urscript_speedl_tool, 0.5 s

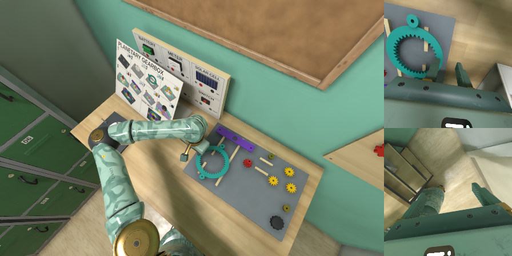R 497 589 -454, 0 100 0, 46 0 -89, 110. L -16 706 248, -1 100 0, -79 -1 61, 38. Camera 776, -4 89 45, 100 4 0

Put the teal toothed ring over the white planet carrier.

speedl(in_tool([0.000, 0.000, 0.000, 0.00, 0.00, 0.00]), a=5) # right
rq_move(0) # right
speedl(in_tool([-0.013, -0.024, 0.031, 0.00, 0.00, -0.07]), a=5) # left
rq_move(167) # left
